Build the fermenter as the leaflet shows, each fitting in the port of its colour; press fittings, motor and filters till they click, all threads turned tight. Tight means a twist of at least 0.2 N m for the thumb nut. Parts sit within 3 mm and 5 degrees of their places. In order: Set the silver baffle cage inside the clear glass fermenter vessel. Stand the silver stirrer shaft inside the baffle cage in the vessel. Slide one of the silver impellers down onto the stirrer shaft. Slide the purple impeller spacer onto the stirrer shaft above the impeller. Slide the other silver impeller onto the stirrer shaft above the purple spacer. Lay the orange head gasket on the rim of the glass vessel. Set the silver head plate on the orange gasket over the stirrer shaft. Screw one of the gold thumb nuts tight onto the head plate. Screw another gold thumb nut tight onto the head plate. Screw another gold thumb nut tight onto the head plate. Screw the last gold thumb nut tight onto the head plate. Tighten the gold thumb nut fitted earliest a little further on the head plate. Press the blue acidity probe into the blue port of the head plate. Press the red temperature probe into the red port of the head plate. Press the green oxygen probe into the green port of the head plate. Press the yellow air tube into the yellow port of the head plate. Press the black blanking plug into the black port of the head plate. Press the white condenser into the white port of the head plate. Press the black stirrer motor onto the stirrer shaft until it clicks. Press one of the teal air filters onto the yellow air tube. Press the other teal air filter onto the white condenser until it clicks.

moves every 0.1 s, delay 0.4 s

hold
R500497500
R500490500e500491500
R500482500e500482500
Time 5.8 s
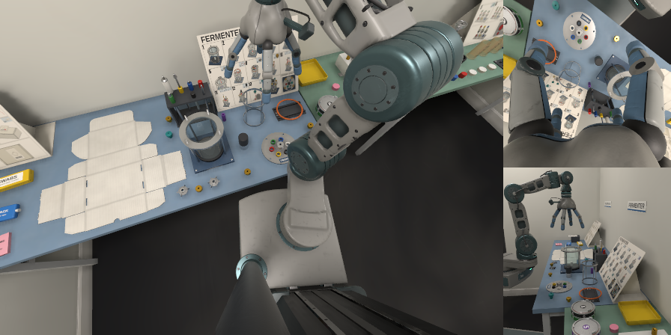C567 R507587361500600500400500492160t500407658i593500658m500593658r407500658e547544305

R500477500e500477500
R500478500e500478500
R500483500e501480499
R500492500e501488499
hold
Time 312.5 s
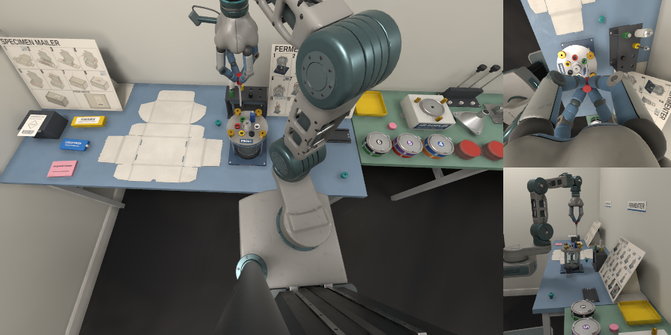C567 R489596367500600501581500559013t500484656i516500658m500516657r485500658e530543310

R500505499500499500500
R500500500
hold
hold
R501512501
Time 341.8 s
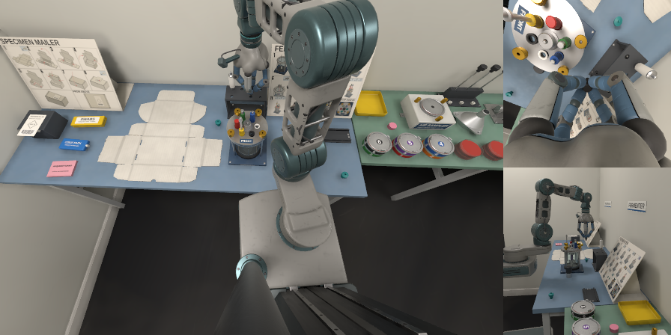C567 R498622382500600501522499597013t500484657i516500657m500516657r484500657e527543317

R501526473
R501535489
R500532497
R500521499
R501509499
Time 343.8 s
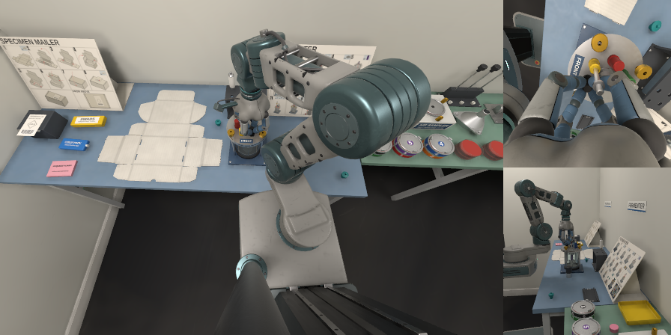C567 R499636350500600500545500589013t500484657i516500657m500516657r484500657e535546293

R501512500
R501513500
R501511500
R501507500
R501502500
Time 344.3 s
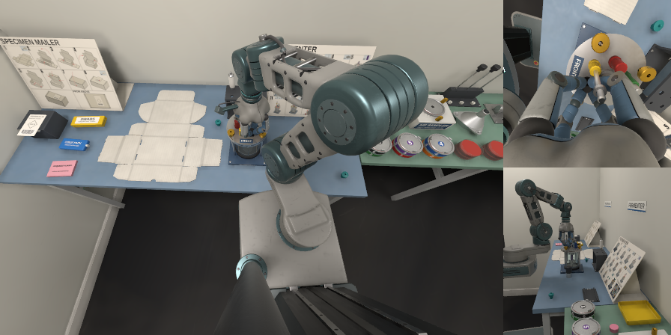C567 R499639350500600501545499589011t500486656i515500656m500515657r485500656e534546294

R501501500
hold
hold
R500500500500500500500
hold
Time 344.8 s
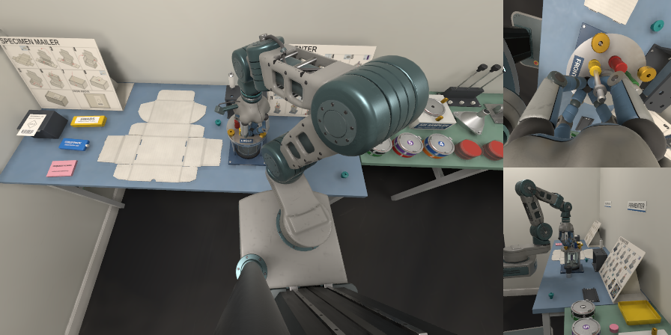C567 R499638350500600500545500589011t500485656i515500656m500515657r485500656e535546293

hold
hold
Rt500520488i469500479m500468478r530500479
Rt500509496i486500493m500486493r514500493
R501501500t500499500i501500500m500501500r499500500
Rt500498500i502500500m500503500r498500500
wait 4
R500499500
R500487500t500500499i500500499
R500470500
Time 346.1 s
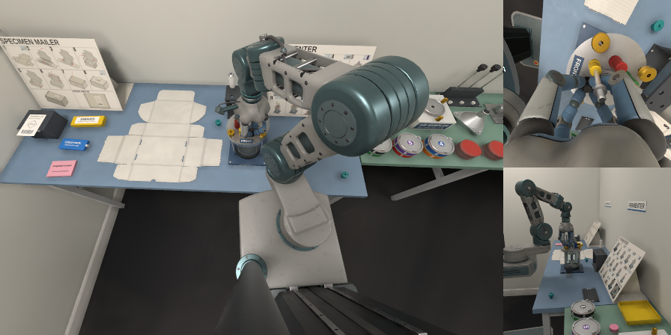C567 R499638350500600500545500590017t500483656i518500657m500519657r483500656e535546293

R500453501r499500500
R499444502t500498501i501500500m500501500r498500500
R495447514i501500501
R490457531499500500500i502500501
R485478548t500498501m500501500r499500501
R482498558r499500501
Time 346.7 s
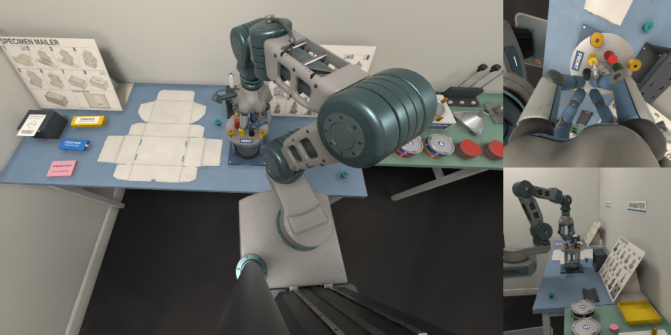C567 R499624350500600501545499589017t500483655i518500656m500519657r482500656e537547290

R480508562r499500501
R480511562
R481511562
R481511562
R481512562
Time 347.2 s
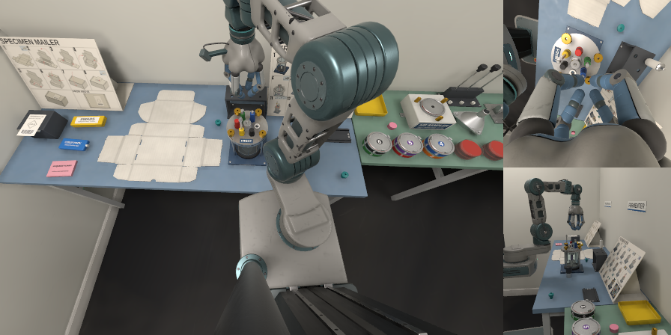C567 R493610371500600499545501589021t500480657i520500657m500520657r480500657e528543305

R481512560
R483515552
R486519543
R491522528
R495523514
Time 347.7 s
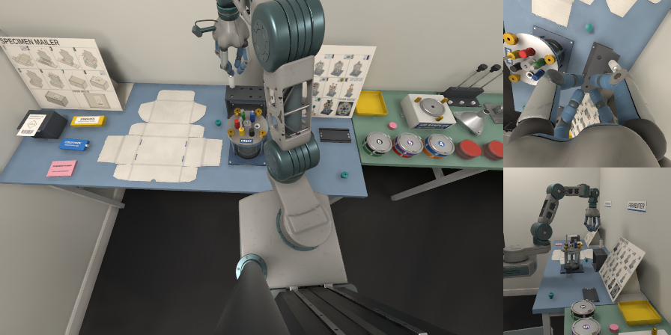C567 R482615402501600499545501589021t500480657i520500657m500520657r480500658e514549335

R498516504
R500507501
hold
R500500500
R500501500t500496500i505500500m500504500r496500500
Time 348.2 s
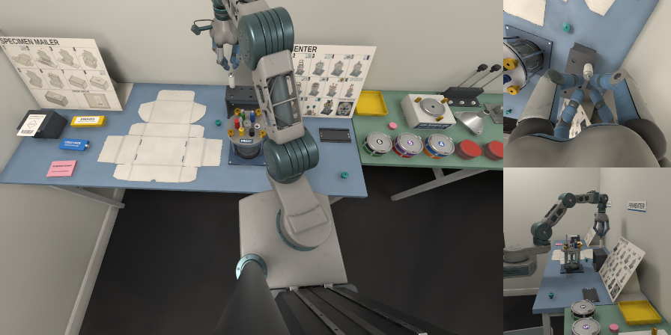C567 R477625418500600499545501589021t500480657i520500657m500520657r480500658e506562352

R500512500t500495500m500505500r495500500
R501525500
R501530500
R500527500
R500516500
R500506500
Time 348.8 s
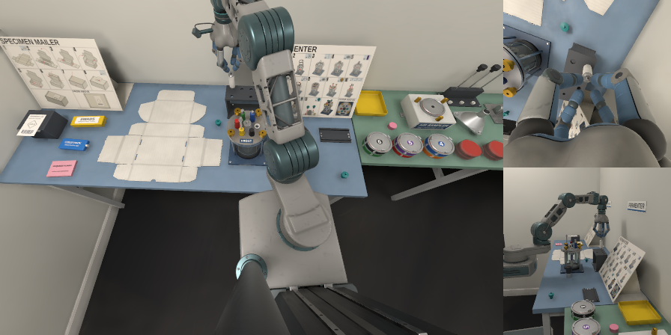C567 R477628418500600500545500589027t500477657i523500657m500523657r477500658e506562353

hold
hold
Rt500509500i492500500m500491500r510500500
Rt500511500i489500500m500489500r512500500
Rt500511500i489500500m500489500r511500500
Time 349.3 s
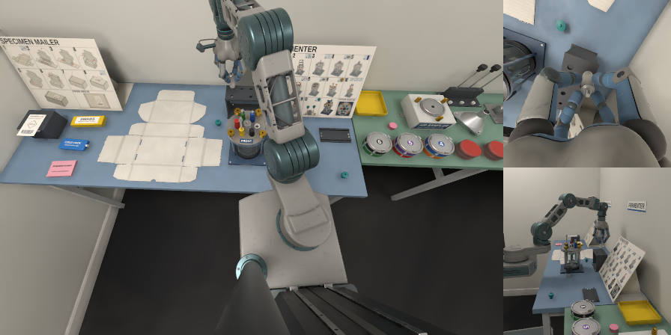C567 R477639418500600500545500589031t500475657i525500657m500525657r475500658e506563353

Rt500500499i498500498m500498498r502500498
Rt500503496i493500494m500493494r507500494
Rt500506495i489500492m500489492r511500492
R501493500t500506496i490500494
R501477499m500490495r510500495
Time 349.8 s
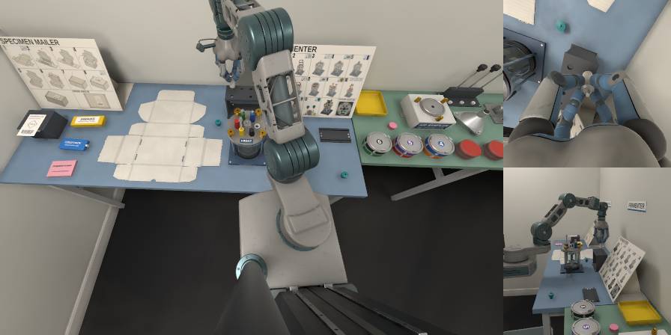C567 R477638418500600500545500589020t500481659i520500659m500520659r481500660e506563353

R503462494
R508453480t500505498m500491496
R515454465
R521464453
R524474445
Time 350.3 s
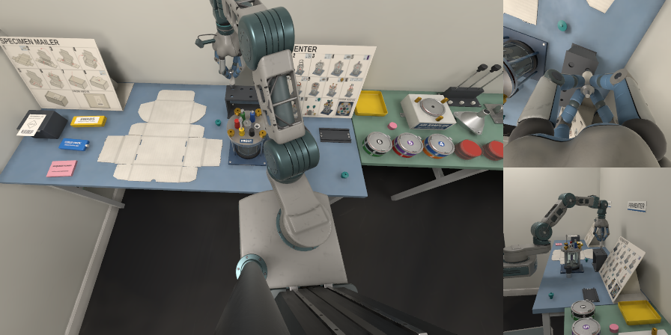C567 R477633418500600500545500589019t500481656i520500656m500519656r482500657e506562352

R525479442
R525479441
R526479441
R526481442
R525484442e529502448
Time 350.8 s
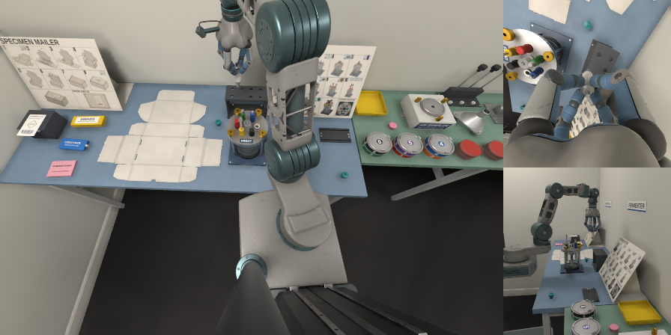C567 R487614396500600501545499589019t500481656i520500656m500519656r482500657e515548333

R522494448
R517514462
R510529477
R504531490
R502523497
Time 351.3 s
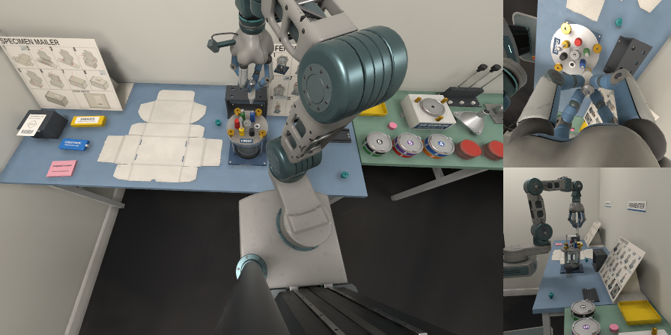C567 R500604367499600501545499589019t500481656i520500656m500519656r482500657e530544304

R501512499
hold
hold
hold
R499507500
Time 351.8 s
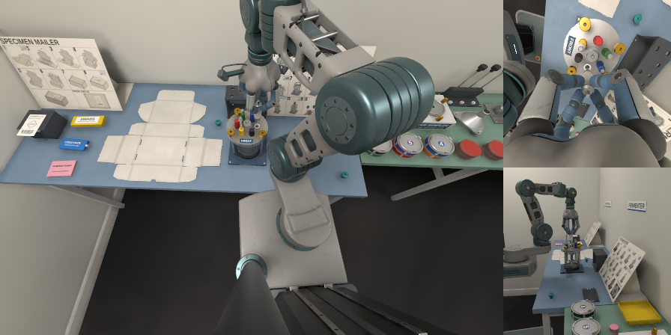C567 R504617358500600500545500589019t500481656i520500656m500519656r482500657e536546293

R499515500
R500516501
R500512500
R500506500
hold
hold
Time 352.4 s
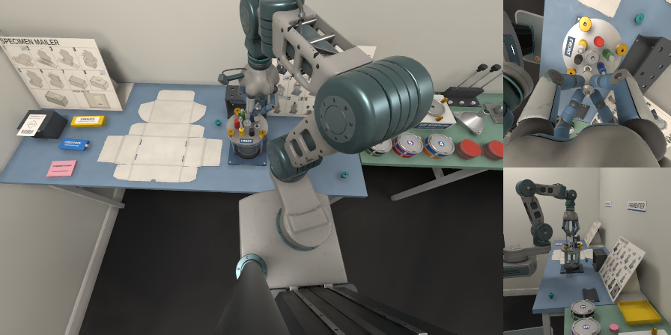C567 R504620358500600500545500589019t500481656i520500656m500519656r482500657e535546294

hold
R500505500t500511494i481500490m501481490r519500490
R500511499t500519489i470500481m501470480r530500480
R500512499t500522487i466500477m501466476r534500476
R500509500m501466476
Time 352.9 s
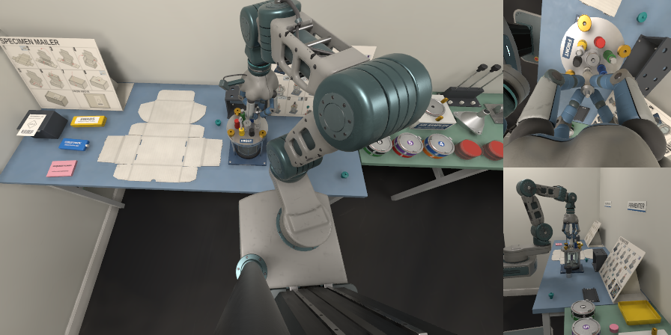C567 R504623358500600500545500589019t500481656i520500656m500519656r482500657e535546294

R500509500m501467477
R501512500m501467477
R501512500t500521487r534500476
R500510500
R500505500
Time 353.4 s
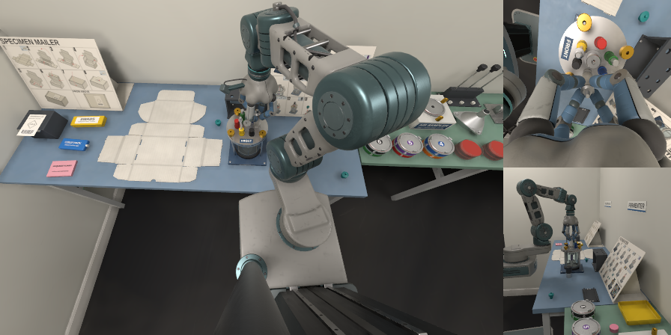C567 R504627358500600500545500589017t500482655i519500656m500518656r483500656e535546295

R500501500
R500500499
hold
hold
Rt500516491i474500484m500474484r527500483
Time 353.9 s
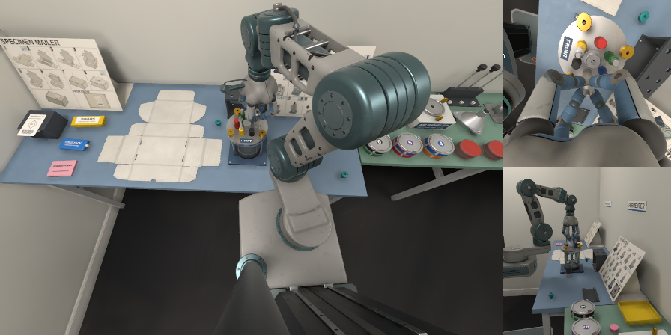C567 R504627358500600501545500589017t500482655i519500656m500518655r483500656e535546295

R500500500t500506497i491500495m500491495r510500495
Rt500499500i501500500m500501500r499500500
hold
R500498500
R500492500
R500484500
R500479500i498500499m500498499r502500499
R500479500t500502499
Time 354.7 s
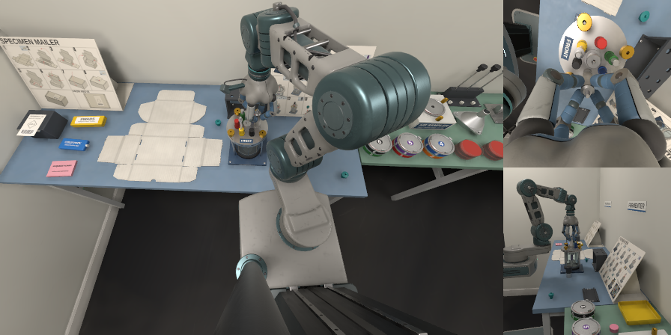C567 R504627358500600500545500589021t500480656i521500656m500521656r480500657e535546295

R500487500t500499501i501500501m500501501r497500501
Rt500497502i503500501m500503501r496500501
Rt500496502r496500501
Rt500497501i502500501m500503501r497500501
R501498500t500492501i507500501m500507501r493500501
